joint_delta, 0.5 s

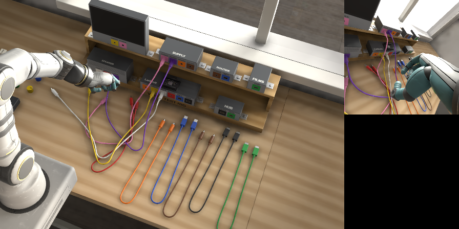R joints 2 2 4 135 -66 34 116, 427 -67 973, 11 1 -99, 54 -84 5, 12, tips 14 22 90, 15 57 92, 5 37 62. Torso joints 579. Base. Camera -326 -553 2160, 53 19 -83, 39 -92 4

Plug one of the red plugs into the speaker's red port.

R464771479351189527796501t500499500i500500500m500500500 B500500500
